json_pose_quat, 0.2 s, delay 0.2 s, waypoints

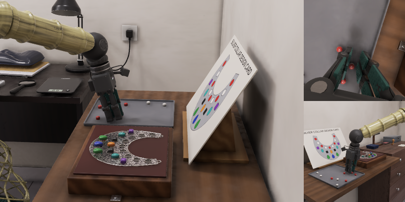R 724 -109 871, 25 4 -97, 17 -99 0, 21. Base. Camera 1123 -1292 1380, -21 91 -35, 97 23 1
{"arm": {"position": [0.724, -0.109, 0.871], "rotation": [0.009, -0.989, -0.083, -0.125], "gripper": 0.021}, "base": [0.000, 0.000, 0.000]}

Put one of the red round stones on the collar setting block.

{"arm": {"rotation": [0.010, -0.988, -0.086, -0.126], "gripper": 0.008}, "base": [0.000, 0.000, -0.001]}
